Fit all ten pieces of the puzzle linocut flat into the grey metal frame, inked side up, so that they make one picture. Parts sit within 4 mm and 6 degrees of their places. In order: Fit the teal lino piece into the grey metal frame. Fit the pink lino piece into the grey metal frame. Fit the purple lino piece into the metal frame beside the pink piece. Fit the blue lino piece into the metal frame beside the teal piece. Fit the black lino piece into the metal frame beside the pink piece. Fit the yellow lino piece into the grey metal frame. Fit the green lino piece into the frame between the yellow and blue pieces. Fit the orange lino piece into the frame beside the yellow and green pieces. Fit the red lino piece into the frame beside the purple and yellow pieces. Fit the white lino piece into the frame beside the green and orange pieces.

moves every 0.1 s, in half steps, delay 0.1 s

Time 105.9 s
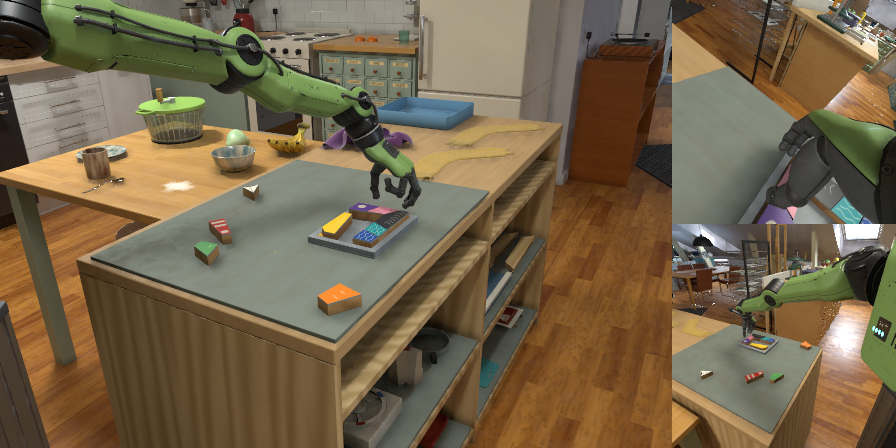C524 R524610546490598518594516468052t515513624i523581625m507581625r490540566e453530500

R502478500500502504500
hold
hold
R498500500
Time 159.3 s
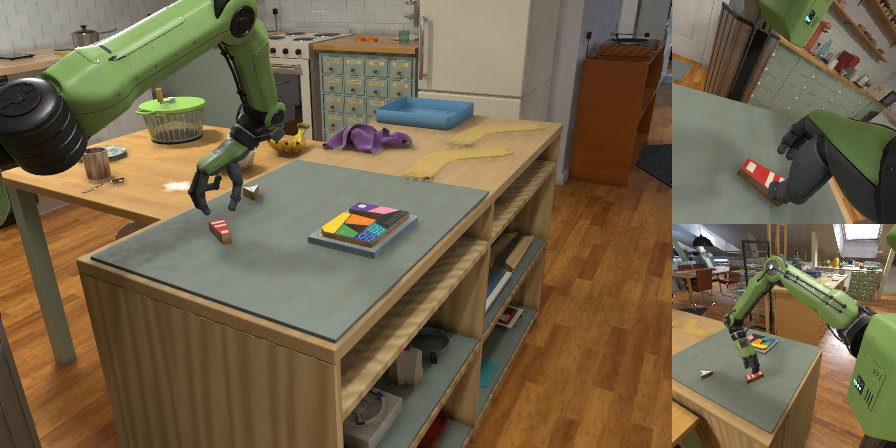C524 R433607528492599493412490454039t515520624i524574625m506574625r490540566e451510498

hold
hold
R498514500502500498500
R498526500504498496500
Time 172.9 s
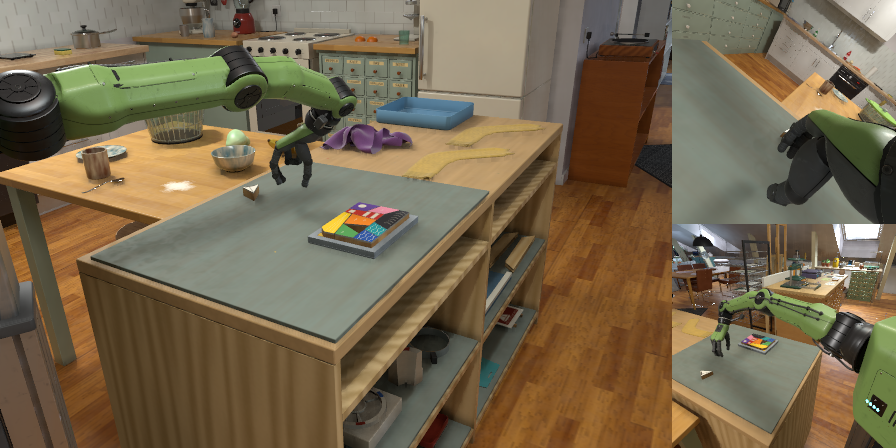C524 R461608573496600499406497534046t515516625i524577625m506577625r490540566e448540513

B500500550
R501500498 B500500542
B500500533
R502498497 B500500523
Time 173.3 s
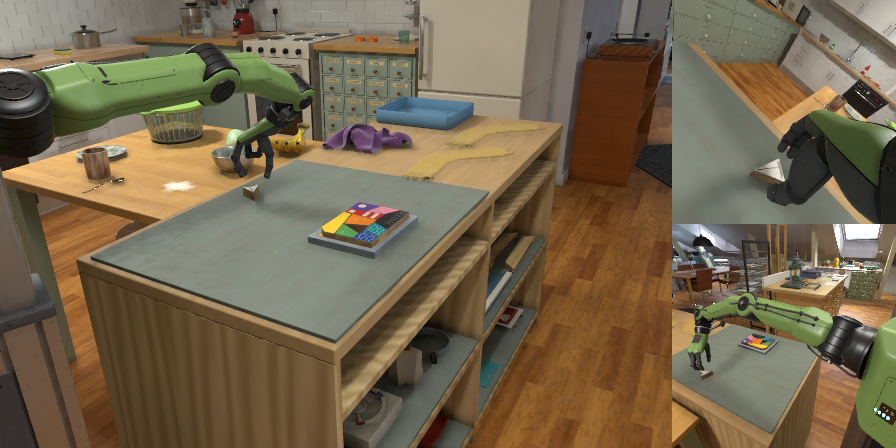C524 R440608585497600498402497522046t515516625i524577625m506577625r490540566e435540525

B500500514
R504500498
hold
hold
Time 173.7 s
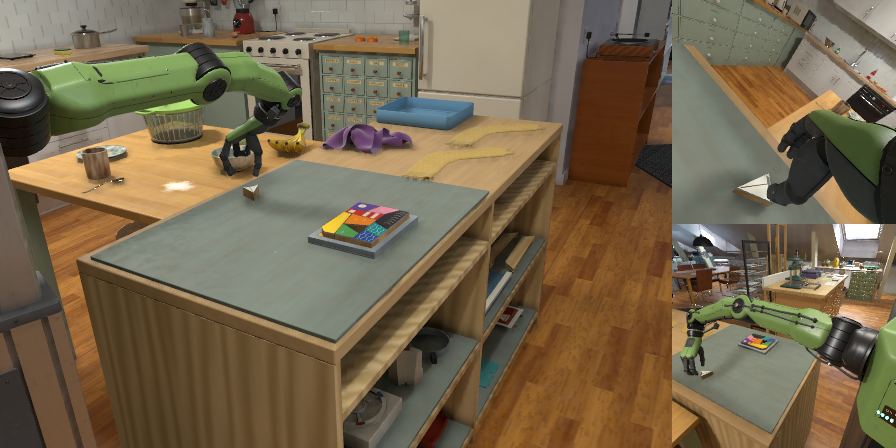C524 R437608587497600498402497519046t515516625i524577625m506577625r490540566e432540527

hold
hold
R505500496
R513500492500502500500
R517500490
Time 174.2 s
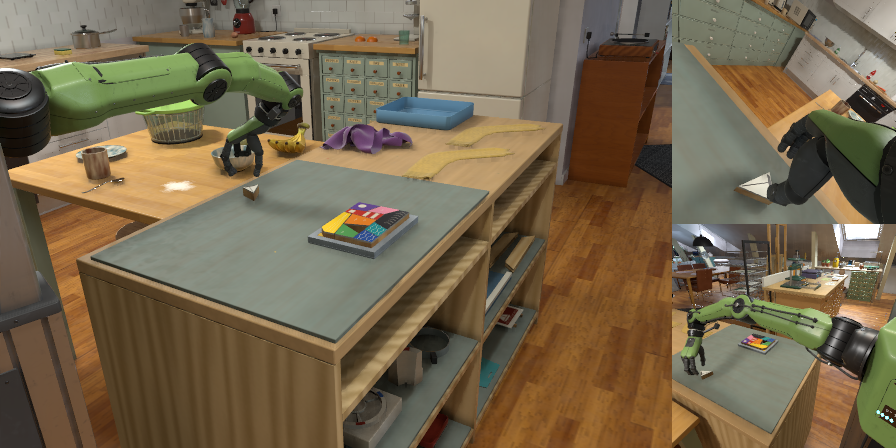C524 R438608587496600498402497519046t515516625i524577625m506577625r490540566e433541526

R516498492498502499500
hold
R501500498
hold
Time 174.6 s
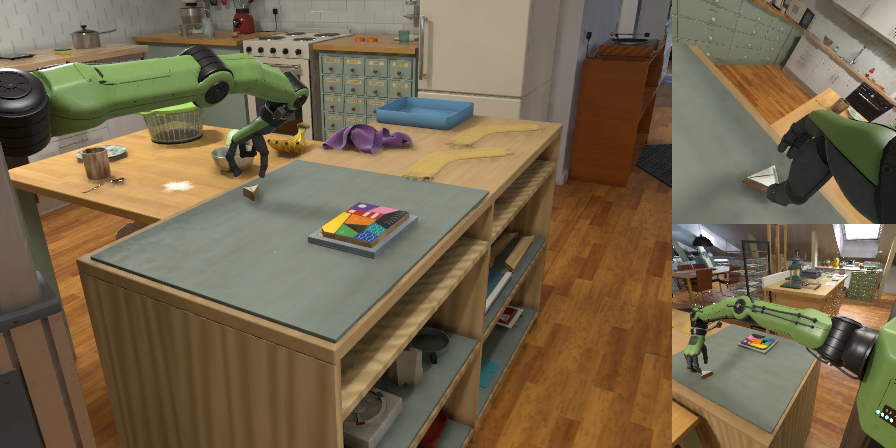C524 R441608585497600498402497521046t515516625i524577625m506577625r490540566e433541526

hold
R498510499
R498522499503500500500
R498536499505502496500
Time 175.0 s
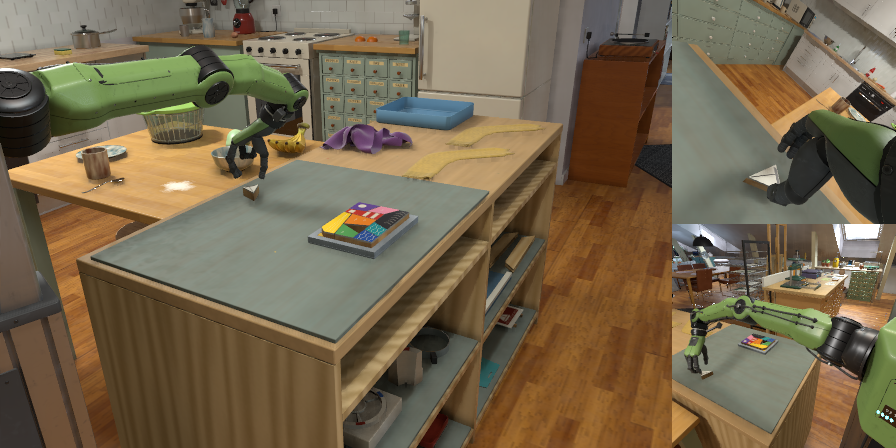C524 R440610585497600498402497521046t515516625i524577625m506577625r490540566e434542525

R497540500505502496500t500505500i499496500m500496500
R498532499505500496500t500506500i499495500m500495500
R500520500t500506500i500495500m500495500
R500510500501500498500t500505500i500495500m500495500
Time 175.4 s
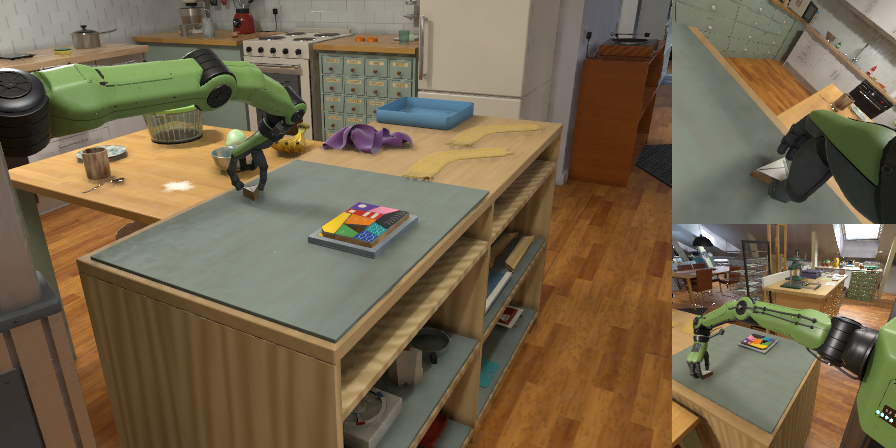C524 R440617585500600502402499521036t515521625i523573625m506572625r490540566e435543524

Rt500505500i500495500m500495500
Rt500505500i500495500m500495500
Rt500505500i500495500m500495500
Rt500501500i500498500m500499500
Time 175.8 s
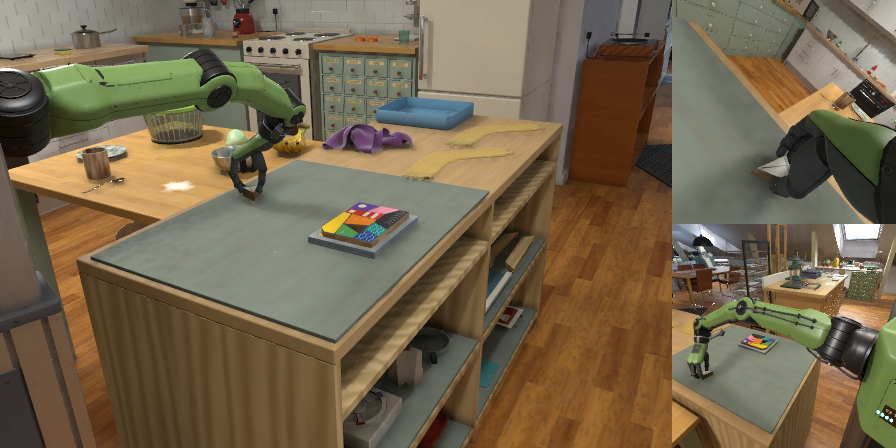C524 R440618585500600502402500521026t515526625i524567626m506567626r490540566e435543524

Rt500506498m500498498
Rt501512497i499496499m500495498r500500497
Rt501516495i499494498m500493497
Rt501514496i499493498r500500497
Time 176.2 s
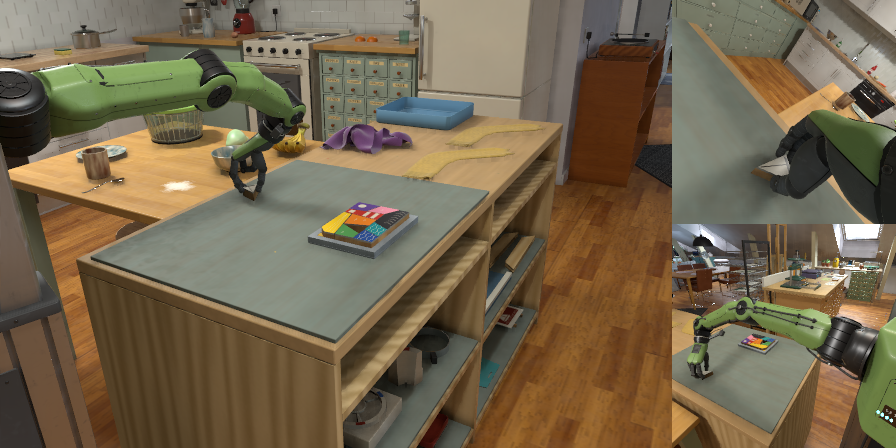C524 R440618585500600502402500521023t516528624i524567626m506566625r490540564e435543524

Ri499492498m500493498r500500497
Rr500500497
Rr500500497
Rr500501497
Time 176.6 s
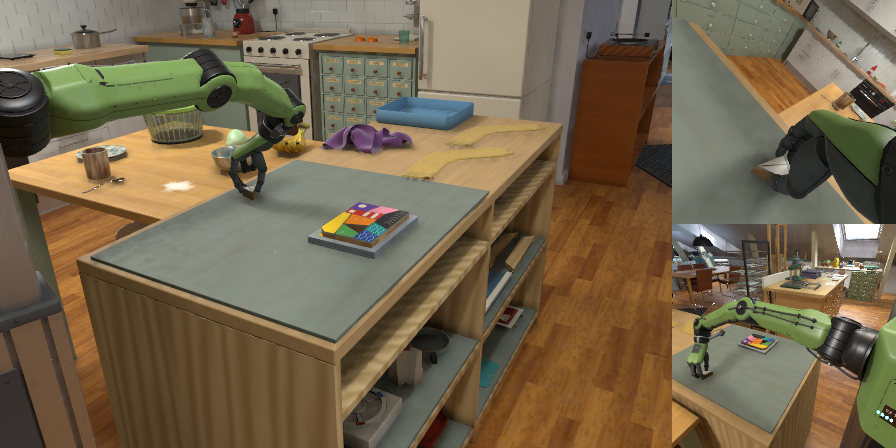C524 R440618585500600502402500521023t516528624i524567625m506566625r490540560e435543524

hold
hold
R500492500r500501498e500492500
R500476500e500478500
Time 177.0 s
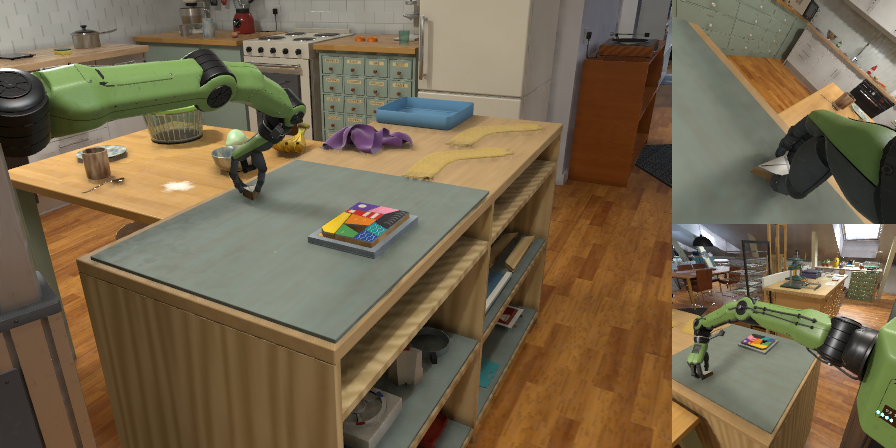C524 R440617585500600502402500521023t516528624i524567625m506566625r490541558e435542524

R498460499e500464500
R498450499r500501499e500456500
R498446499e499454502
R498450499e499456502
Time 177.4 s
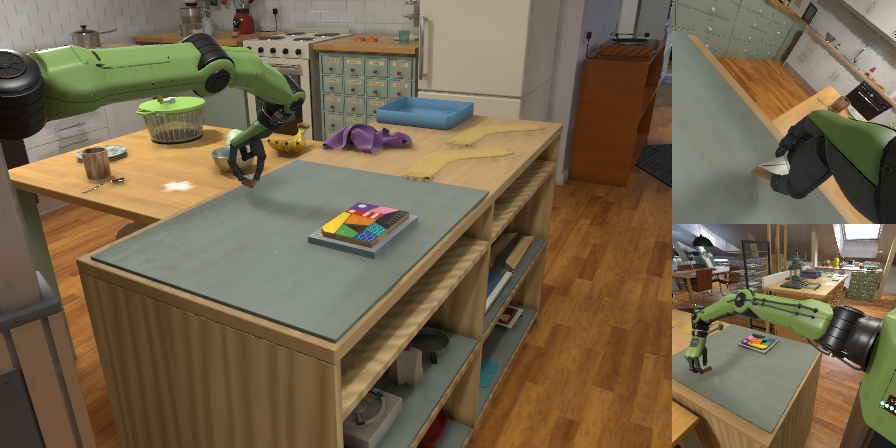C524 R440607585500600501402499521023t516528624i524567625m506566625r490543556e435533524

R500456497e500456500
R500456497e500458500
R500454497e500456500
R498456499e500456500
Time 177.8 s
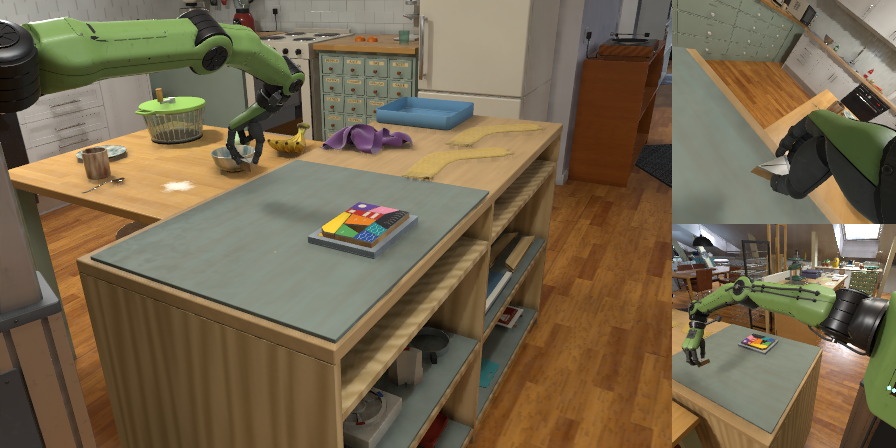C524 R440597585499600501402499521023t516528624i524567625m506566625r490543556e435523524

R498468499e501460498
R500486500e501476498
hold
hold
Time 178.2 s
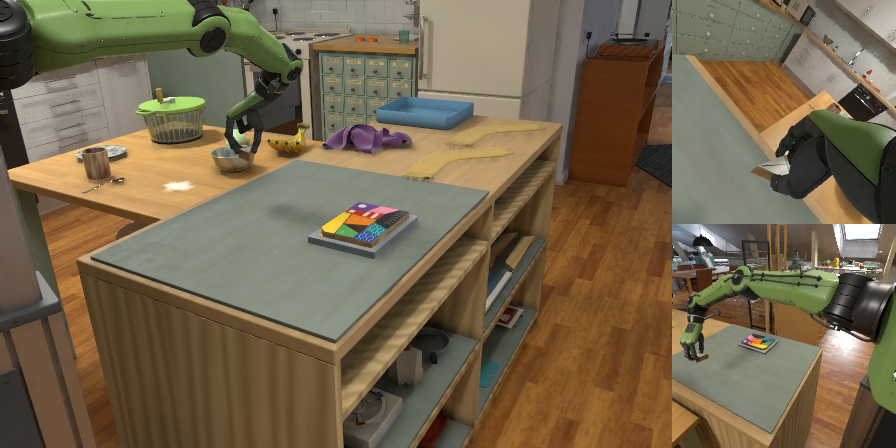C524 R440593585500600502402500521023t516528624i524567625m506566625r490543556e435518524

hold
hold
hold
B500500497
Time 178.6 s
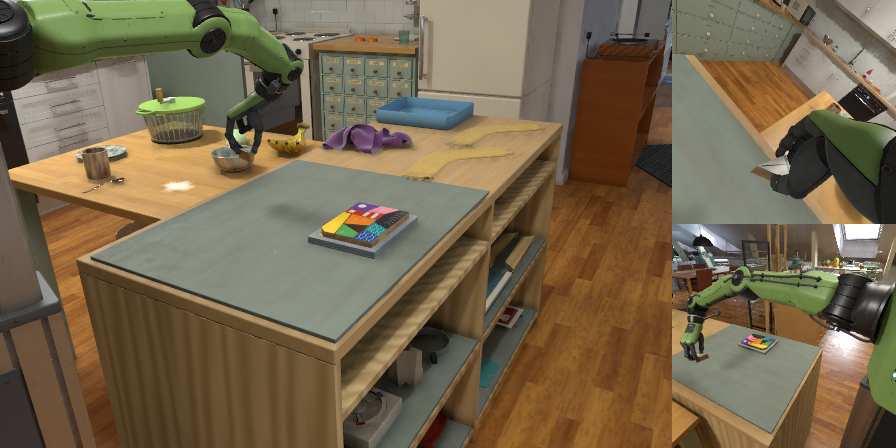C524 R440593585500600502402500521023t516528624i524567625m506566625r490543556e435518524

R500498500 B500500489
B500500479
B500500469
R502500497 B500500460
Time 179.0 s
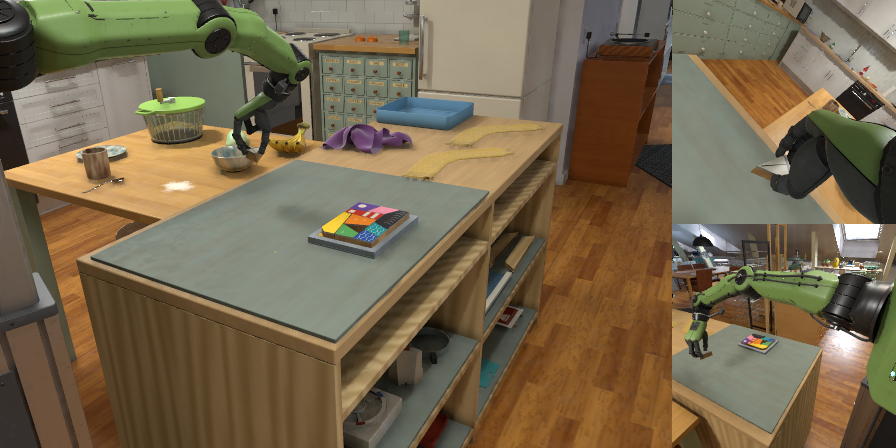C524 R449593580500600502404500527023t516528624i524567625m506566625r490543556e440518520

B500500452
R503500499 B500500444
R503498499t500513497i498491498 B500500438
B500500432
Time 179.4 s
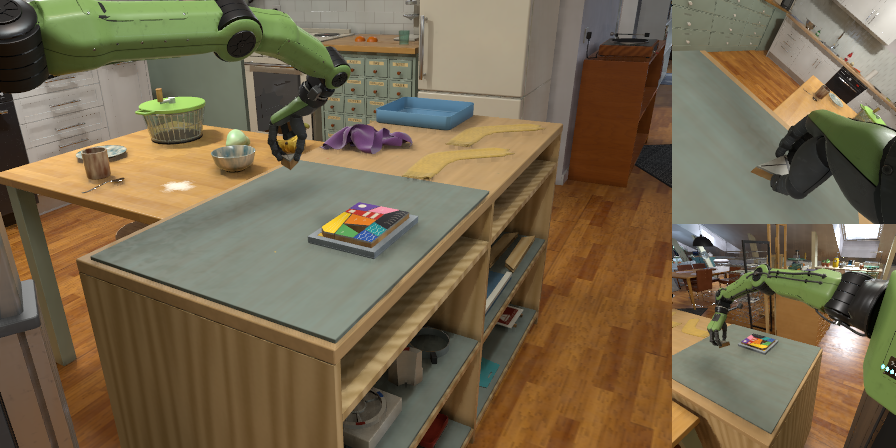C524 R474593562500600502409500542023t516528624i524567625m506566625r490543556e455518504

B500500427
R501500498 B500500423
B500500421
R500498500500502500500 B500500420
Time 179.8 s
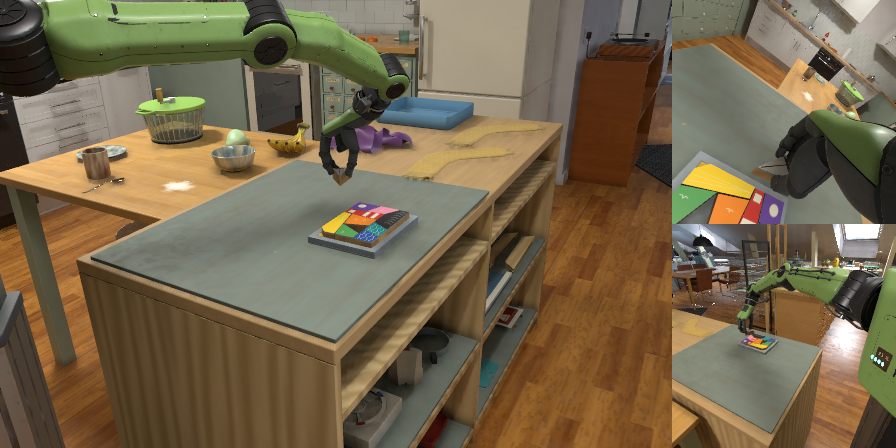C524 R503593531501600501421500562023t515528624i524566625m505565625r490543556e472518479

R500498500 B500500420
B500500420
B500500422
B500500425
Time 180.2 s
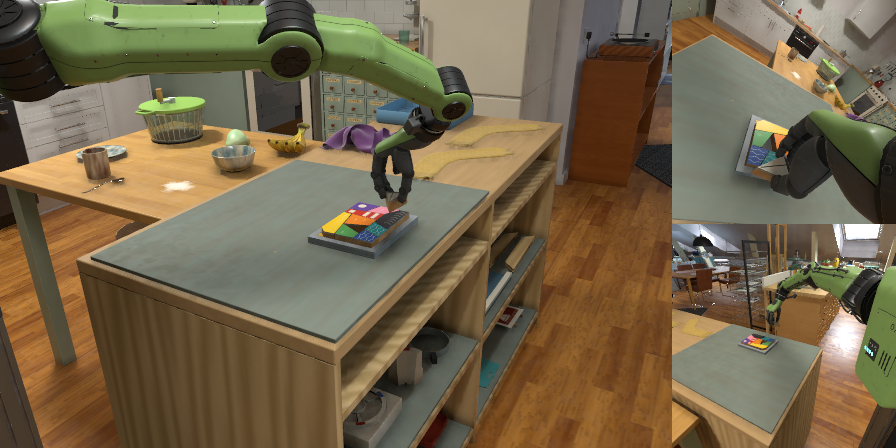C524 R525593492501600501439499579023t515528624i524566625m505565625r490543556e482518449

B500500429
B500500434
R498500502 B500500441
B500500448
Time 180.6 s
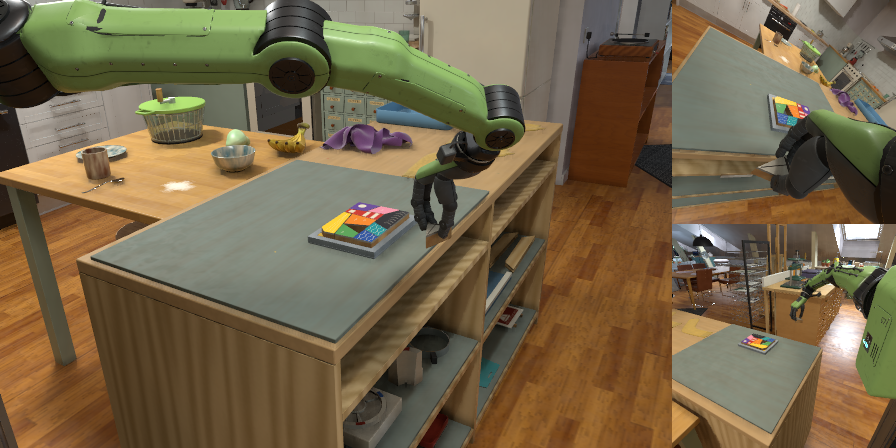C524 R536593456501600501456499590023t515528624i524566625m505565625r490543556e485518423

R499498502 B500500456
R499498503 B500500464
B500500473
R499500503 B500500482
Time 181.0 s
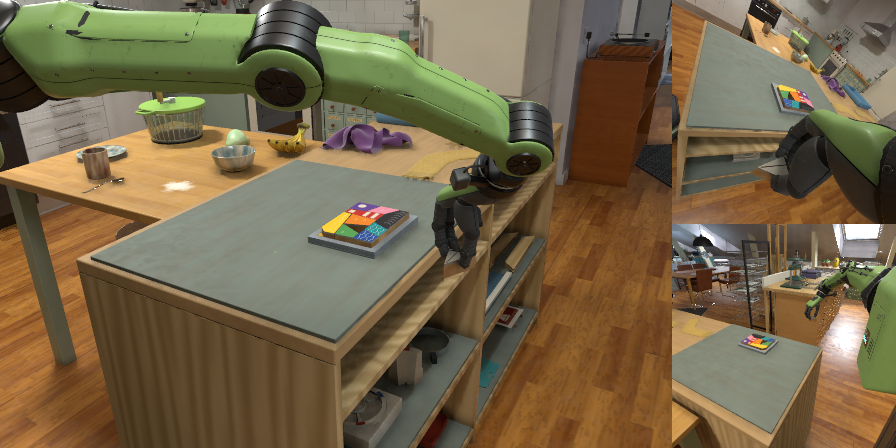C524 R539593436501600501467499594023t515528624i524566625m505565625r490543556e484518408

R498500505499498498500
hold
R499498503
hold
